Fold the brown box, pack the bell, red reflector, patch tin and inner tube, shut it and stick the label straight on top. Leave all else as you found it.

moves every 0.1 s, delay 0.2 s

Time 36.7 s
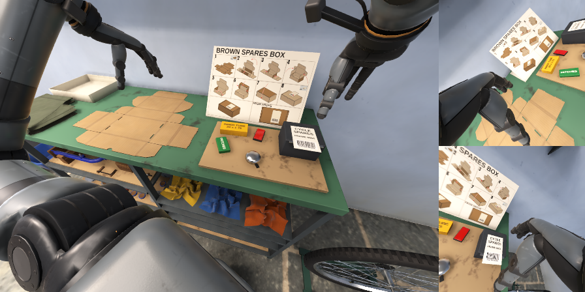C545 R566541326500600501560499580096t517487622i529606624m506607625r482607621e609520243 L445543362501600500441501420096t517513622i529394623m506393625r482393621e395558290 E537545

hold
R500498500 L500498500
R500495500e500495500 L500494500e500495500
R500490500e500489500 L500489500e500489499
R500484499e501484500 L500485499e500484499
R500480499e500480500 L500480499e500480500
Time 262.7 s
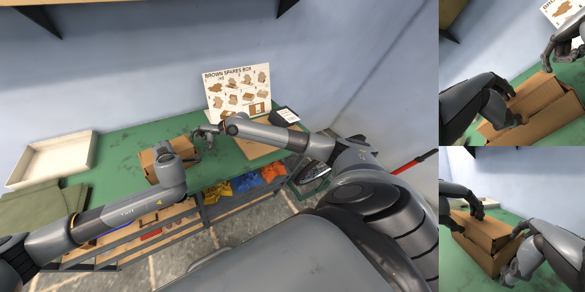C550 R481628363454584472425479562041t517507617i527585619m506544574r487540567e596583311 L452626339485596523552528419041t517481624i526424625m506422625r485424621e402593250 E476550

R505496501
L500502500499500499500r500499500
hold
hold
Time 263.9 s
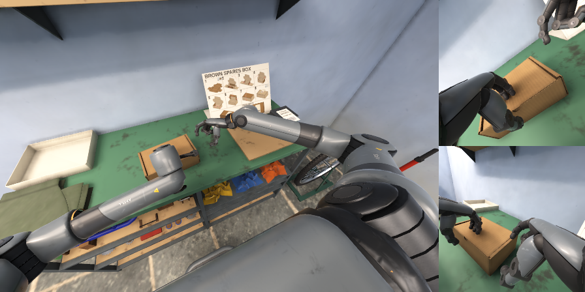C550 R488622364454584472425479562041t517507617i527585618m506544574r487540567e600579310 L453632338494600508554510416051t517486624i527420625m506419625r484420621e403594251 E476550

hold
Rt500498501i500503502m500500504r500500501
Rt500492505i501510506m500503521r500499513 Lm500503501
Rt500485505i501516505m500523541r500513540
Rt500484503i501513503m500555543r497544551
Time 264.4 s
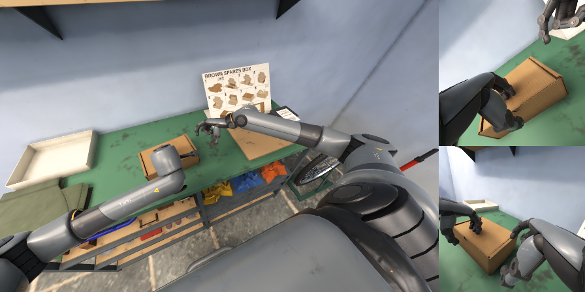C550 R488622364454584472425479562042t517507617i527586619m506544575r487540567e600579309 L454632338494599509554510416050t517486624i527420625m506419624r484420621e403594251 E476550

Rt501489501i501510500m500552527r495560538
Rm500535507r496548514
Rt500498500m500517500r498527500
Rr499512498
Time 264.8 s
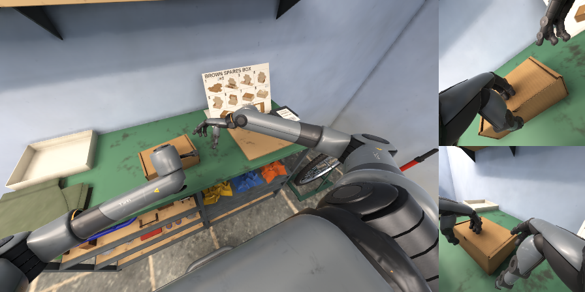C550 R488622364454584472425479562095t517488622i529605624m506595625r484588623e600579309 L453632338494599509554510416050t517486624i527420625m506420625r484420621e403594251 E476550

Rm500505500r499507499
Rt500499500 Lm500503500
R500496501t500509502i500496501m500497500r500496500 L500503499t500496500i500504500m500505500r500504500
R502481501t500511502i499491501m500491500r501489500 L501498499t500490500i499509500m500510500r501510500
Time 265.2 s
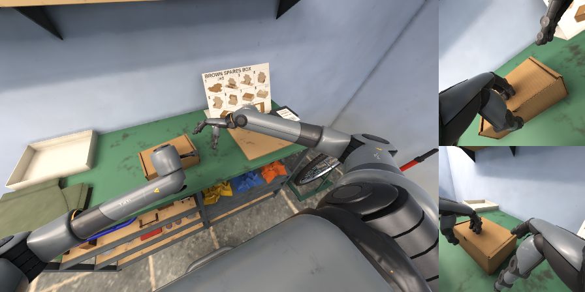C550 R488622364454584472425479562096t517488622i529604624m506606625r482606621e600579309 L453632338494599509554510416050t517486624i527420625m506420625r484420621e403594251 E476550

R507471502501501500500t500513501i499490500m500489500r501489500 L501491499t500488500i499512500m500512500r501512500
R517476504502502499500t500509500i499492499m500489500r501489500 L501485499t500489500i499512500m500512500r501512500
R531486507503504497500i499492499m500488500r501489500 L500482499t500490500i499510500m500511500r500506500
R547492512504506496500i499489500m500488500r501489500 L501481500500501500500t500497500i499505500m500505500r501506500
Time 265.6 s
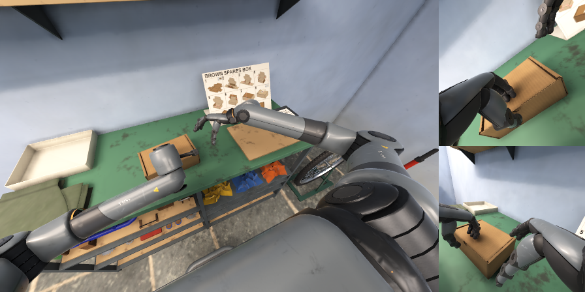C550 R489615364453584473425479563083t517497624i528594626m506599625r483597621e602576309 L454631337495600507554509416034t517478624i526428625m506428625r485429621e403594250 E476550

R558495515505508496500t500503498i499488500m500488500r501489500 L501482500t500497500i500504500m500504500e497492505
R563497516506509495500t500509500i499488500m500488500r501489500e525460473 L500483500500501500500t500497499i500503499
R563497516506509494500t500512500i499488500m500488500r501488500e518458476 L498485500500502500500t500499500i500501500m500501500e498496501
R563496517506508495500t500512500i500495500m500495500r500495500e513459477 L494487500500503500500t500498500i500501500m500501500e494493498
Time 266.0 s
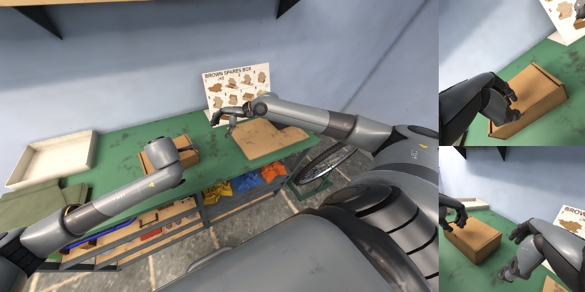C550 R508610370456588482430478568063t517504624i527582625m506584625r484584621e612564301 L454623337495600507553509416017t517471624i525437625m506437625r486438621e402591252 E476550

R561497516506508495500t500510500i500496500m500495500r500495500e507461481 L490490499500506500500t501493498i500504499m500502499
R555497515505508495500t500499500i500498500m500498500 L486493499500509500500t500499500i500499500m500500499
R549497513505507495500t500506499i499493499m500495499 L482496499500511500500i500499500
R551497513505507495500t500504500i500499500m500499500 L479497499500512500500m500499501
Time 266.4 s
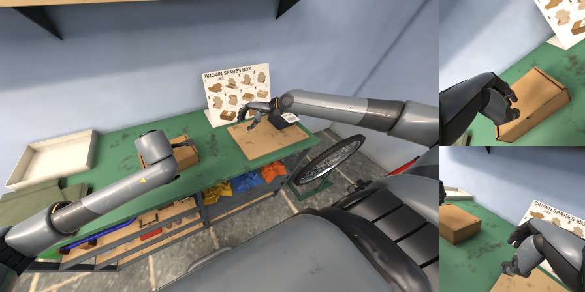C550 R539609379462592498439476575038t517518624i526572625m506573625r485573621e618543289 L451617337496600508547509412009t517465623i525441624m506440624r486439621e397587249 E476550

R558497515506508495500t500505500 L476498498500514500500
R563496517506509495500t500506499i500498499m500498499 L474498498500516500500
R563496517506509495500t500501500i500501500m500500499 L474498498500517500500
R563497517506509494500m500501500e505513487 L473499498500517499500
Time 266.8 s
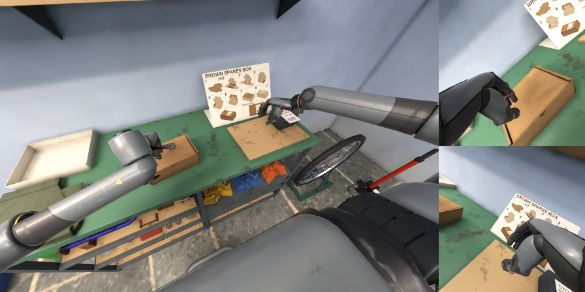C550 R560607385468594509445474579032t517522624i526569625m506571625r485571621e622546282 L443616336497600508531509405012t517468623i525439624m506439625r486439621e391584242 E476550

R563498517507509494500m500501501e503508491 L473499498500516499500
R561497517507509494500e502507495 L473499499500516500500
R560497517506508495500e501508499 L474499499500516500500
R548499513505506496500 L476498499500514500500
